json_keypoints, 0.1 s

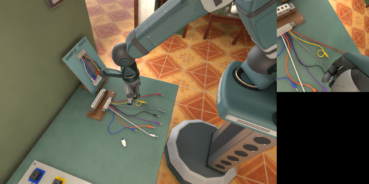R 465 286 157, -28 50 -82, 9 -84 -54, 9, tips 18 30 106, 18 64 108, 6 44 74. Base. Camera 291 617 704, 26 -57 -78, -91 -42 1
{"arm": {"points": [498.1, 226.4, 255.7, 463.4, 298.2, 164.9, 465.9, 274.0, 149.4], "thumb": [17.7, 30.0, 106.2], "index": [17.5, 64.2, 108.1], "middle": [6.2, 43.5, 74.2]}, "base": [0.0, 0.0, 0.000]}

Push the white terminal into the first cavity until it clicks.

{"arm": {"points": [468.8, 238.9, 245.5, 435.5, 305.2, 150.1, 434.1, 279.6, 137.1], "thumb": [17.7, 30.0, 106.3], "index": [17.7, 63.6, 108.2], "middle": [6.2, 43.5, 73.8]}}
